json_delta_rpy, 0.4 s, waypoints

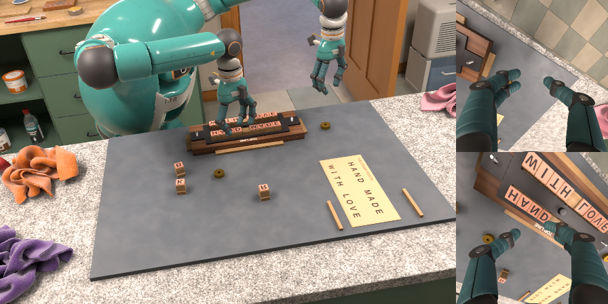R 486 -142 946, 0 1 -100, 13 99 1, 46, tips 0 -28 145, 12 26 146, -12 45 147. L 614 145 964, 0 0 -100, 29 96 0, 37, tips 0 28 146, 12 -26 147, -12 -26 147. Base. Camera 1116 -920 1605, -52 61 -60, 80 60 -9

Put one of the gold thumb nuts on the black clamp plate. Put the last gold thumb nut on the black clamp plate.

{"right": {"position": {"x": 8.0, "y": -44.0, "z": 0.0}, "rotation": {"roll": -0.2, "pitch": -0.3, "yaw": 45.9}, "grip": 0.30, "thumb": {"thumb_x": 0.0, "thumb_y": -0.1, "thumb_z": 0.0}, "index": {"index_x": 0.0, "index_y": 0.1, "index_z": -0.1}, "middle": {"middle_x": 0.0, "middle_y": -18.9, "middle_z": 0.0}}, "left": {"position": {"x": 33.6, "y": -74.8, "z": -32.0}, "rotation": {"roll": -0.5, "pitch": -0.5, "yaw": 31.2}, "thumb": {"thumb_x": 0.0, "thumb_y": -0.4, "thumb_z": 0.0}, "index": {"index_x": 0.0, "index_y": -0.1, "index_z": -0.1}, "middle": {"middle_x": 0.0, "middle_y": 0.3, "middle_z": -0.1}}, "base": {"forward": 0.0, "left": -0.1, "turn_left": 0.0}}
